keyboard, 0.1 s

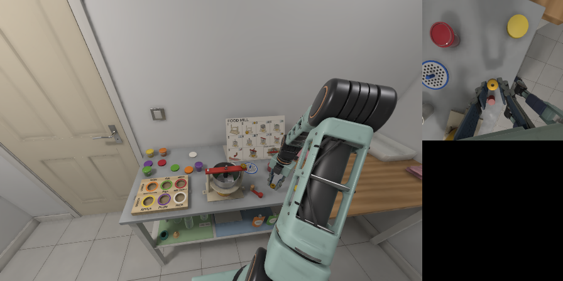R 336 640 470, 0 100 1, 67 0 -75, 28. Base. Camera 1558, 0 59 80, 100 0 0

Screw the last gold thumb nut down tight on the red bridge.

> a12 r12 s8 q8 x9
